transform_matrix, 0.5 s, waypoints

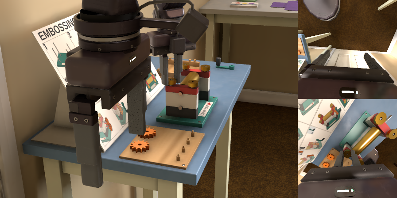R 554 -149 110, 0 0 -100, -71 -70 0, 23. L 433 420 242, 0 0 -100, 0 100 0, 110. Base. Camera 239 812 484, 34 -86 -39, -93 -35 -2
right matrix: 0.702 -0.712 -0.004 0.554 -0.712 -0.702 0.000 -0.149 -0.003 0.002 -1.000 0.110; gripper: 0.023
left matrix: -1.000 0.001 -0.002 0.433 0.001 1.000 -0.002 0.420 0.002 -0.002 -1.000 0.242; gripper: 0.110
base: 0.000 0.000 0.000

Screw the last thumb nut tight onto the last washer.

right matrix: 0.022 -1.000 -0.004 0.555 -1.000 -0.022 0.002 -0.150 -0.002 0.004 -1.000 0.110; gripper: 0.015
left matrix: -1.000 0.001 -0.001 0.433 0.001 1.000 -0.001 0.420 0.001 -0.001 -1.000 0.242
